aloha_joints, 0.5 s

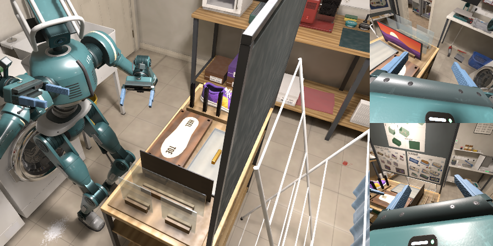R joints 45 69 31 141 -96 87 17, 331 -297 493, 96 27 -8, 28 -90 34, 110. L joints 32 27 -20 139 -112 78 -1, 374 27 250, 35 -85 -40, -93 -37 -1, 110. Torso joints 387. Base. Camera 961 -726 1028, -31 66 -69, 89 45 2
[0.558, 0.475, -0.346, 2.418, -1.950, 1.353, -0.021, 1.00, 0.791, 1.199, 0.539, 2.469, -1.683, 1.510, 0.298, 1.00, 0.387, 0.000, 0.000, 0.000]

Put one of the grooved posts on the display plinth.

[0.942, 0.788, -0.663, 2.271, -1.891, 1.395, 0.244, 1.00, 0.794, 1.202, 0.536, 2.467, -1.681, 1.508, 0.299, 1.00, 0.386, 0.000, 0.000, 0.000]
